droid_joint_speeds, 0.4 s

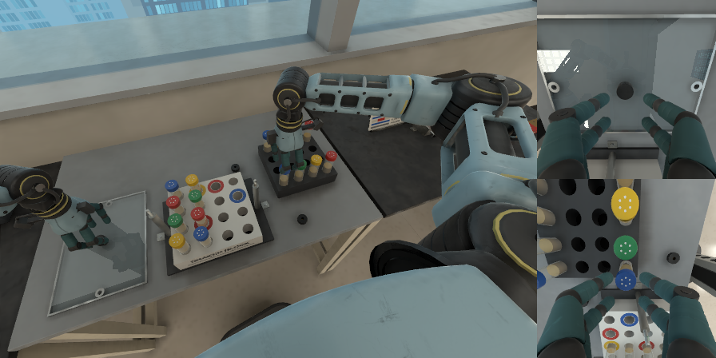R joints 87 61 -93 109 -94 85 55, 453 -257 148, 0 0 -100, -99 13 0, 33, tips 18 -25 131, 19 25 131, -19 24 131, -19 -25 131. L joints 95 45 -119 84 -83 65 28, 523 270 68, 0 0 -100, 99 -15 0, 43, tips 19 29 131, 19 -30 131, -19 -30 131, -19 30 131. Torso joints 738. Base. Camera 120 -34 609, 53 -27 -81, -45 -89 0

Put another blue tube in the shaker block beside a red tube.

[-0.08, -0.01, -0.04, -0.03, -0.07, -0.10, -0.01, 0.78, 0.000, 0.012, 0.000, 0.000, -0.010, 0.000, 0.000, -0.014, 0.000, 0.000, 0.012, 0.000, 0.00, 0.00, 0.00, 0.00, 0.00, 0.00, 0.00, 0.61, 0.000, 0.000, 0.000, 0.000, 0.000, 0.000, 0.000, 0.000, 0.000, 0.000, 0.000, 0.000, 0.000, 0.000, 0.000, 0.000]
